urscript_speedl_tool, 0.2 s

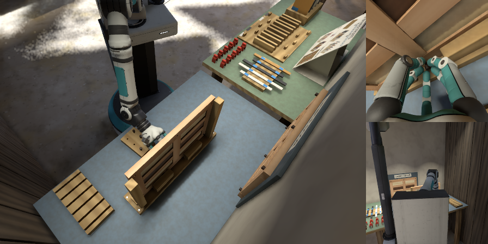R -25 878 377, 65 47 -59, -35 88 31, 21, tips 0 -20 148, 15 -5 147, 11 14 147, -12 14 146, -15 -5 146. Base. Camera 934, 4 85 53, 100 -5 0

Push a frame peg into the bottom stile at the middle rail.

speedl(in_tool([0.000, 0.001, -0.028, 0.26, 0.00, -0.01]), a=5)
rq_move(209)
set_thumb([0.000, 0.014, -0.007])
set_index([0.000, 0.000, 0.000])
set_middle([0.000, 0.000, 0.000])
set_ring([0.000, 0.000, 0.000])
set_little([0.000, 0.000, 0.000])
set_base([0.000, 0.000, 0.00])
